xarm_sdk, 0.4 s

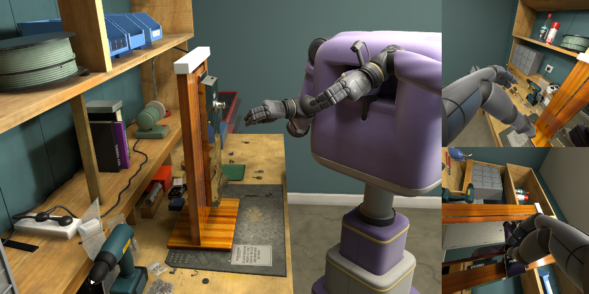R 413 -238 350, 61 -69 -39, 75 33 57, 3, tips 16 30 105, 26 48 107, 7 48 107. L 422 39 473, 43 -70 -58, -87 -50 -4, 83, tips 17 11 104, 26 -92 107, 7 -92 107. Camera 1137 591 718, -54 -75 -38, -80 60 -5
right.set_servo_cartesian([413.1, -237.9, 350.2, 124.4, 45.9, 67.6])
right.set_gripper_position(27)
right.move_thumb(15.7, 29.9, 105.1)
right.move_index(26.3, 48.2, 106.5)
right.move_middle(7.2, 48.2, 106.5)
left.set_servo_cartesian([421.7, 39.2, 473.2, -175.9, -54.6, -63.4])
left.set_gripper_position(850)
left.move_thumb(16.8, 10.8, 104.2)
left.move_index(26.3, -91.8, 106.6)
left.move_middle(7.2, -91.8, 106.6)

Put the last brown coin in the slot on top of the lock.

right.set_servo_cartesian([440.4, -238.5, 442.2, 100.7, 54.5, 52.0])
right.set_gripper_position(0)
right.move_thumb(17.1, 34.1, 104.1)
right.move_index(26.3, 45.1, 105.2)
right.move_middle(7.2, 46.6, 105.7)
left.set_servo_cartesian([421.7, 39.2, 473.0, -175.8, -54.6, -63.5])
